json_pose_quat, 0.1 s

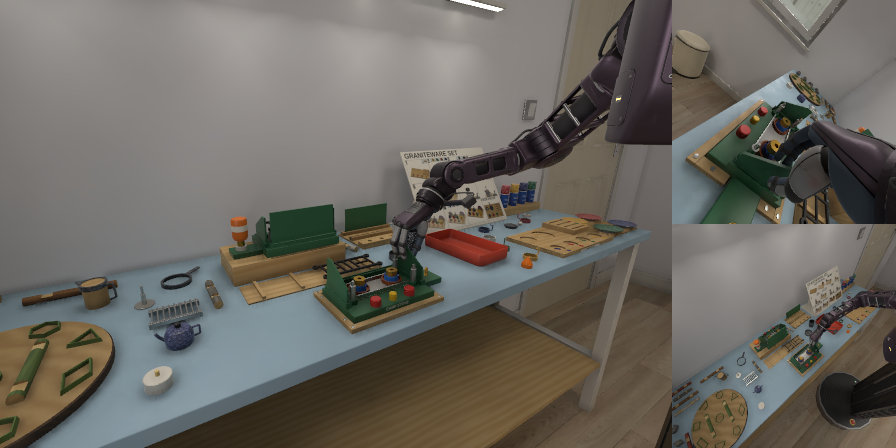R 419 -91 78, 5 9 -99, 49 87 10, 18, tips 13 24 104, 20 55 105, 5 55 105, -9 34 52, -18 32 48. Base. Camera 182 565 355, 52 -80 -29, -84 -55 -1
{"arm": {"position": [0.419, -0.091, 0.078], "rotation": [0.012, 0.252, 0.966, 0.051], "gripper": 0.018, "thumb": [0.013, 0.024, 0.104], "index": [0.020, 0.055, 0.105], "middle": [0.005, 0.055, 0.105], "ring": [-0.009, 0.034, 0.052], "little": [-0.018, 0.032, 0.048]}, "base": [0.000, 0.000, 0.000]}

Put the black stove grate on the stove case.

{"arm": {"position": [0.418, -0.091, 0.091], "gripper": 0.028, "thumb": [0.013, 0.019, 0.104], "index": [0.020, 0.059, 0.105], "middle": [0.005, 0.059, 0.105], "ring": [-0.009, 0.034, 0.054], "little": [-0.018, 0.032, 0.049]}}
